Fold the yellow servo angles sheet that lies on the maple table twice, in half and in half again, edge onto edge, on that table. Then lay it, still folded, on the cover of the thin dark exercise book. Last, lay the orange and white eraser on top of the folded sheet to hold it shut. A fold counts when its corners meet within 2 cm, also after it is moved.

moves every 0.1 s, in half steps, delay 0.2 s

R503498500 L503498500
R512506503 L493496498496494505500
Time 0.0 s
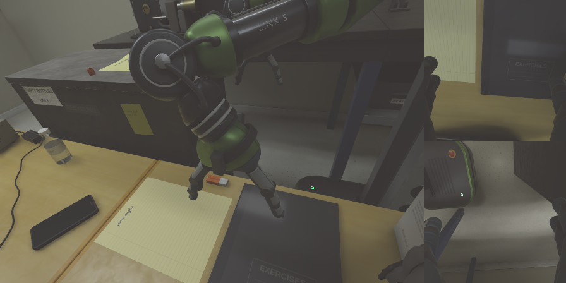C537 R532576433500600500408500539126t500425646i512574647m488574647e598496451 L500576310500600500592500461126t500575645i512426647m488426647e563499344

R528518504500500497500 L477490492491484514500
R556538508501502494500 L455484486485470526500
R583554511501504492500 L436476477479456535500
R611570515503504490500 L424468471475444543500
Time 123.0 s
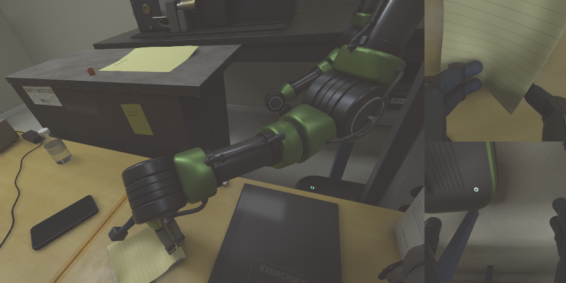C537 R572659439513599503410510543126t500425646i512574647m488574647e623561454 L460611315498600502433497574028t500523645i512477646m488477646e552552336

Li500502500
Lm500501500
hold
L499500506t500502501i500499500m500499500
L496500508t500509501i500494500m500495500
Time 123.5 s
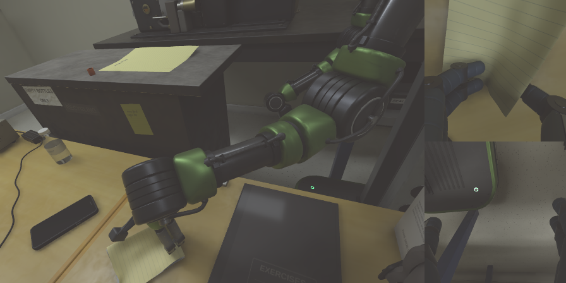C537 R572659439513599503410510543126t500425646i512574647m488574647e623561454 L461611314498600502433497574022t500518644i512480646m488479646e552552336

L494500509t500511502i500492501m500493501
L494500509t500509501i500493501
L496500508t500508500i500489501m500490501
L496500508i500490501m500491501
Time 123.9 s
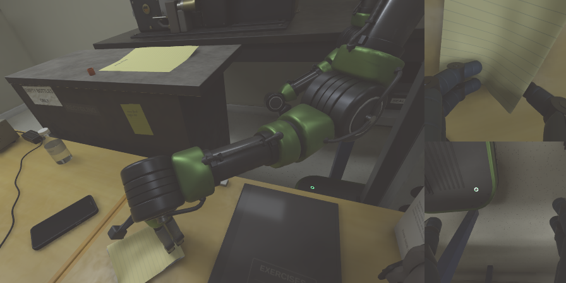C537 R572659439513599503410510543126t500425646i512574647m488574647e623561454 L459611316498600502433497574036t500528646i512475646m488474646e552552336

L496500508t500507500i500486500m500488500
L496500508m500490500
L496502508t500507500i500486499m500487499
L496500508t500506500i500489500m500489500
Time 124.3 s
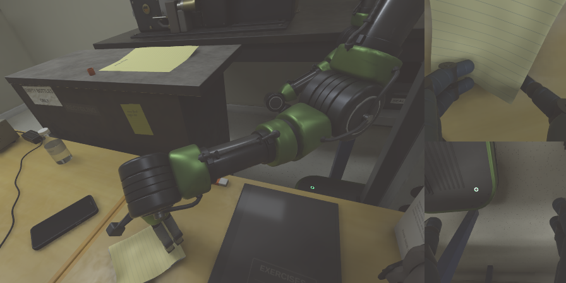C537 R572659439513599503410510543126t500425646i512574647m488574647e623561454 L458611317498600502433497574054t500535646i512464646m488464646e551551337

L496500508500500500500t500507500i500488500m500488500
L496500508t500507500i500489500m500489500
L496500508t500507500i500490499m500490499
L496494508
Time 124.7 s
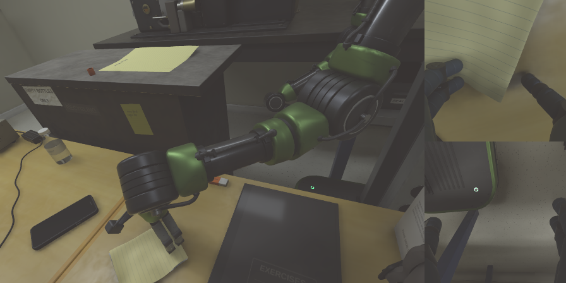C537 R572659439513599503410510543126t500425646i512574647m488574647e623561454 L457611318498600502433498574073t500542646i512452646m488452646e550551337

L493478508i500496500m500496500
L492458509i500500501m500502501
L490442507i500505501m500507501
L488440504500504500500t500498500i500504501m500504501
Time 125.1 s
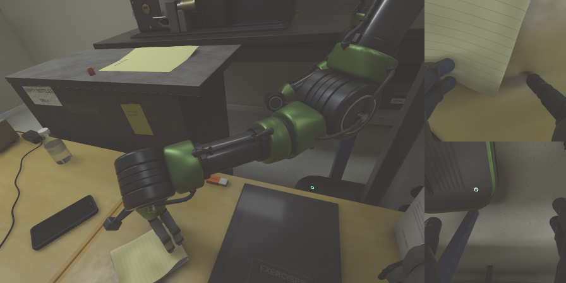C537 R572659439513599503410510543126t500425646i512574647m488574647e623561454 L456608320498600502433497574084t500547646i512445646m488446646e549551337

L480448497499518498500t500502500
L474462489496530498500t500504500i500502500m500501500
L471474481496536498500t500504500i500502500m500501500
L475484483499532498500
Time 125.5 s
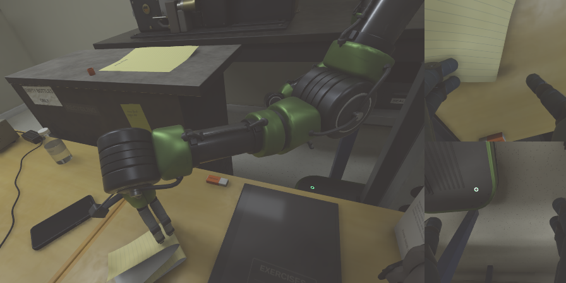C537 R572659439513599503410510543126t500425646i512574647m488574647e623561454 L453600319499600501439498579081t500548646i512449646m488450647e545548336

L486490488499522498500
hold
hold
hold
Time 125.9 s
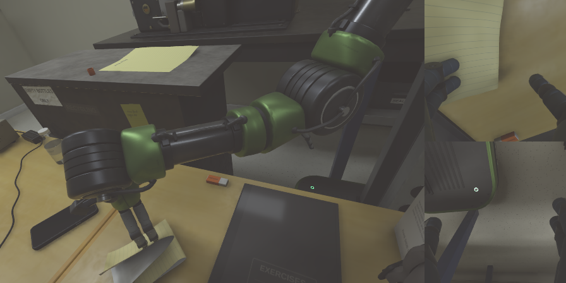C537 R572659439513599503410510543126t500425646i512574647m488574647e623561454 L449598317500600500451500587082t500550646i512451646m488451647e539544333

hold
L495500494500494500500t500499500i500501500m500501500
L491502484500488500500t500497500i500503500m500503500
L494508482t500500499i500501500m500501500
L501516484t500500499
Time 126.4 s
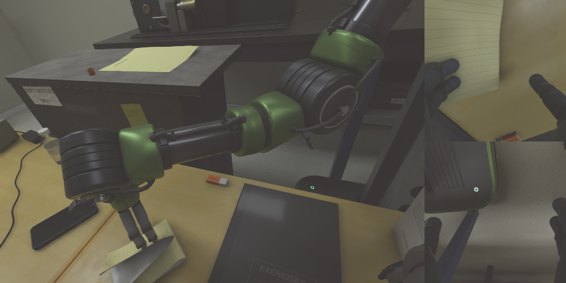C537 R572659439513599503410510543126t500425646i512574647m488574647e623561454 L449598316500600500450500587082t500550646i512451646m488451647e538543333

L508524487t500501500
L509530488
L508532491
L508534494
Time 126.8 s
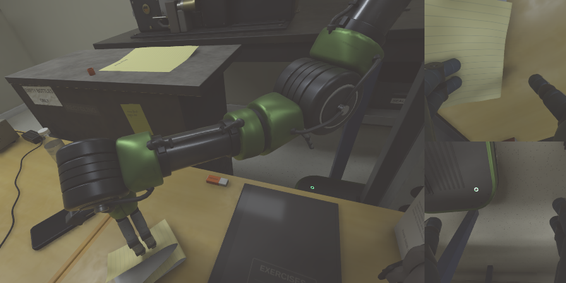C537 R572659439513599503410510543126t500425646i512574647m488574647e623561454 L449601313500600500447500585080t500549645i512452646m488452647e538543332

L506532495
L505528496
L503524498
L502518499
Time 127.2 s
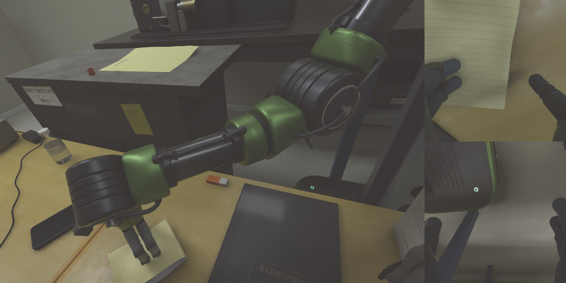C537 R572659439513599503410510543126t500425646i512574647m488574647e623561454 L449607312500600500447500585080t500549645i512452646m488452647e538543331

L503514500497498500500
L503510500
L504506502497500500500
hold
